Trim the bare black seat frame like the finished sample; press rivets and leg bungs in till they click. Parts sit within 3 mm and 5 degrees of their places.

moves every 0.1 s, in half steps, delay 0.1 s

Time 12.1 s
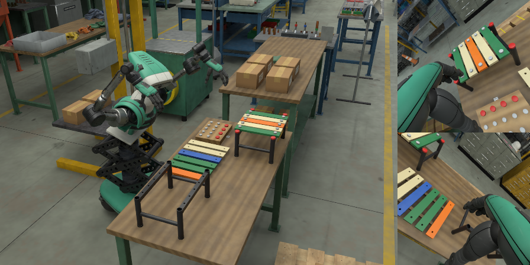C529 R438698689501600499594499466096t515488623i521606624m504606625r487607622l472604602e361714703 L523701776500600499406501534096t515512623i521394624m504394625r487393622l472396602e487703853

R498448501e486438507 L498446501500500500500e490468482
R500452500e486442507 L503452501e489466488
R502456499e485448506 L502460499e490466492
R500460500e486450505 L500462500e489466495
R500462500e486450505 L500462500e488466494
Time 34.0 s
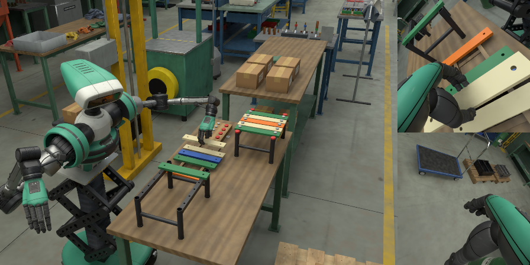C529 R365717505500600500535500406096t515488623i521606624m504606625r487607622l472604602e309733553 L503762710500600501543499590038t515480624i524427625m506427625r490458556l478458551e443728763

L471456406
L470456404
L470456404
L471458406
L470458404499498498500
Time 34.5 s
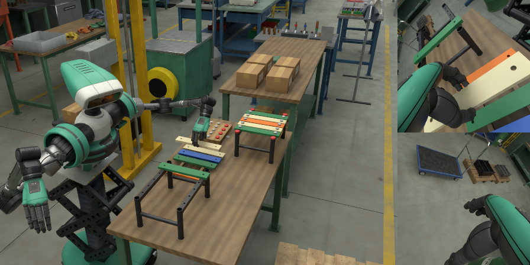C529 R365717505500600500535500406096t515488623i521606624m504606625r487607622l472604602e309733553 L495751684499600501542500591038t515480624i524427625m506427625r490458556l478458551e450732754

L470458404
L470462404
L469468402498500501500
L470476399e532500437
L469484398
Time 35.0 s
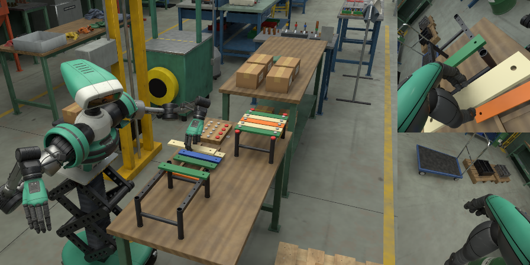C529 R365717505500600500535500406096t515488623i521606624m504606625r487607622l472604602e309733553 L487742657500600501541499591038t515480624i524427625m506427625r490458556l478458551e459733738

L469490398497498499500
L469496398
L469500398
L467504399500498500500
L467508399
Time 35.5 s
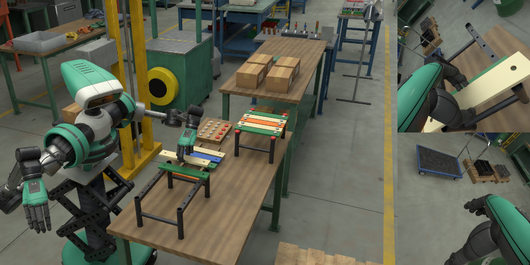C529 R365717505500600500535500406096t515488623i521606624m504606625r487607622l472604602e309733553 L478741629500600501540500592038t515480624i524427625m506427625r490458556l478458551e465734717

L469512402
L476514419
L483514444
L492508471
hold
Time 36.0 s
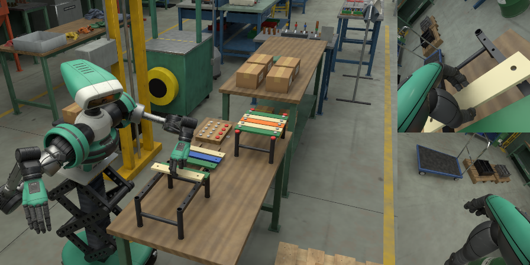C529 R365717505500600500535500406096t515488623i521606624m504606625r487607622l472604602e309733553 L472745610500600501540499592038t515480624i524427625m506427625r490458556l478458551e465734702

hold
hold
hold
hold
L500512500497500499500
L498524501
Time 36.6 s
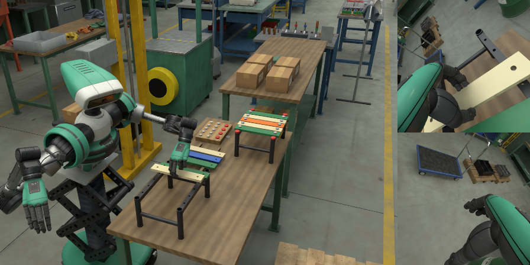C529 R365717505500600500535500406096t515488623i521606624m504606625r487607622l472604602e309733553 L472745610500600500540500592038t515480624i524427625m506427625r490458556l478458551e464735703

L498526501
L500520500499500498500
L500516500
L498516501t502478495i498511498m500511497r500499500e498502508
L498510501t501492499i499504499m500504499r500499500
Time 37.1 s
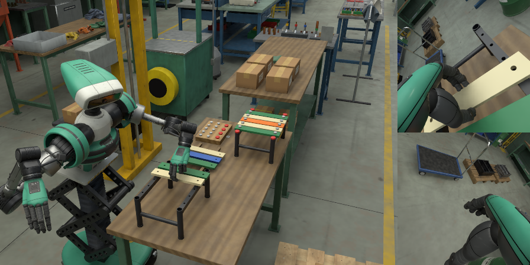C529 R365717505500600500535500406096t515488623i521606624m504606625r487607622l472604602e309733553 L472751610501600499540501592038t515480624i524427625m506427625r490458556l478458551e463737705

L499502498t500501500i500499500m500499500r500501500
Lt500501500m500499500r500501500
Lt500501500i501498500m500498500
Lt500502500i500498500m500498500
L500500500503500501500t500504500i500496500m500496500
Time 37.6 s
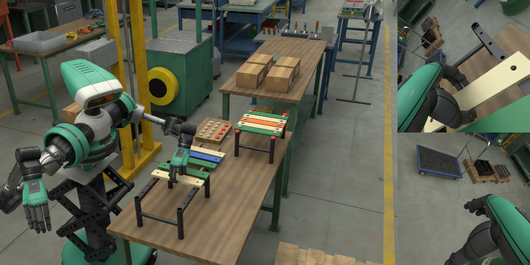C529 R365717505500600500535500406096t515488623i521606624m504606625r487607622l472604602e309733553 L472752610501600499540501592044t515483625i524424625m507424626r490458556l478458551e463737705

L498498497514500495500i500497500
L498494494525500490500t500502500i500499500m500499500r500500503l500501501
L497490492531500488500t500499500r500501504l501502505
L497492495529500490500r500501508l500502504
L501494504517500493500r500501506l501501506
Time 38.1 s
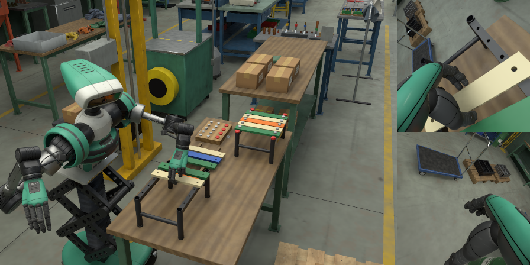C529 R365717505500600500535500406096t515488623i521606624m504606625r487607622l472604602e309733553 L472751610508598520539479590048t515485625i524422625m507422626r490459560l478460554e465730696

L506498515
L509498520r500500502l501501504
L508498519500500500500r500500502l500500502
Ll500500501
hold
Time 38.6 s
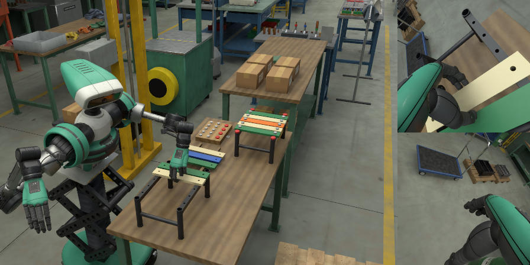C529 R365717505500600500535500406096t515488623i521606624m504606625r487607622l472604602e309733553 L474751614509597522539476589048t515485625i524422625m507422626r490460566l478461559e465729698

L500500500
hold
hold
hold
L499484498
L499470498t500499500
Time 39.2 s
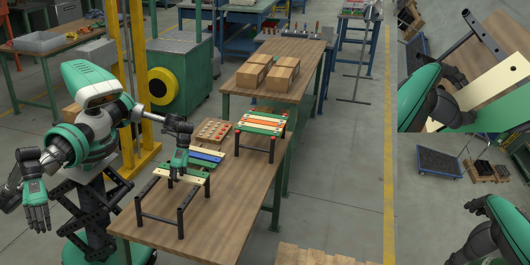C529 R365717505500600500535500406096t515488623i521606624m504606625r487607622l472604602e309733553 L474750613509597522539476589048t515485625i524422625m507422626r490459566l478461559e465729698

L499460506
L500458522498500501500
L503464554496500501500
L506478583494502502500
L509490601493502505500
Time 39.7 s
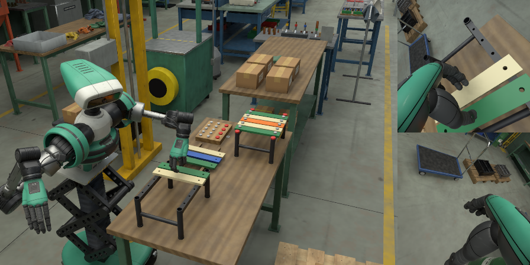C529 R365718505500600501535501406096t515488623i521606624m504606625r487607622l472604602e309733553 L474740624509598519540479589047t515484625i524422625m507422626r490459566l478461559e467727706

L508496604492502506500e493516599
L507500602492504506500
L507504602493504505500
L508516599493502505500
L506532593492502506500
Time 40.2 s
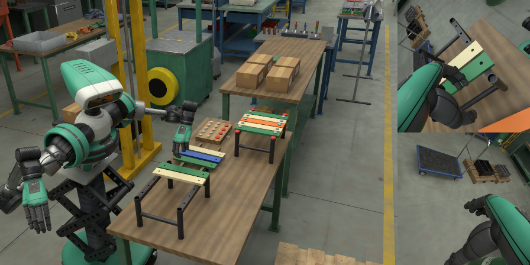C529 R365717505500600501535501406096t515488623i521606624m504606625r487607622l472604602e309733553 L476741651506599511542488590047t515484625i524422625m507422626r490459566l478461559e462732733

L506556579492504506500
L506576561492504506500
L504588541492504506500
L504592527493502505500
L501592519493502505500
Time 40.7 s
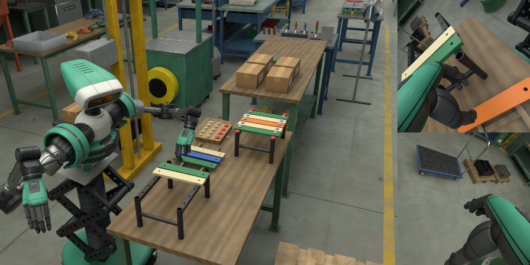C529 R365717505500600500535500406096t515488623i521606624m504606625r487607622l472604602e309733553 L477762665501600503545497589047t515484625i524422625m507422626r490459566l478461559e450738751

L500586514495502503500
L501570509e483508514
L499552503
L500528500
hold
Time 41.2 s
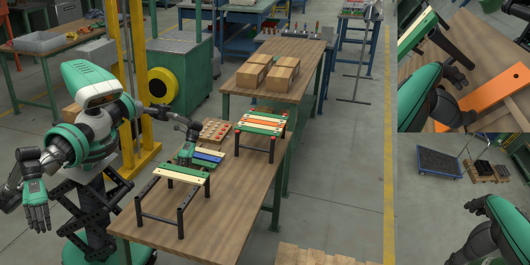C529 R365717505500600500535500406096t515488623i521606624m504606625r487607622l472604602e309733553 L477779667499600500546500589047t515484625i524422625m507422626r490459566l478461559e445740755

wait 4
L500498500
hold
hold
hold
L501512502500498500500
L501524502
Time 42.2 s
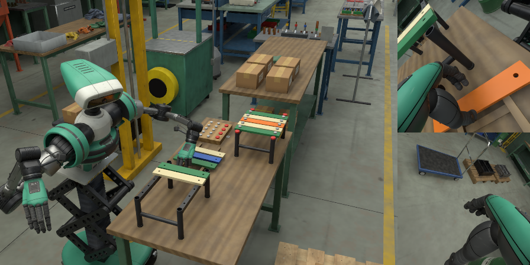C529 R365717505500600500535500406096t515488623i521606624m504606625r487607622l472604602e309733553 L477779667500600500546500589047t515484625i524422625m507422626r490459566l478461559e445741755

L501526502500498500500
L500522500
L500520500
L500518500
L500510500
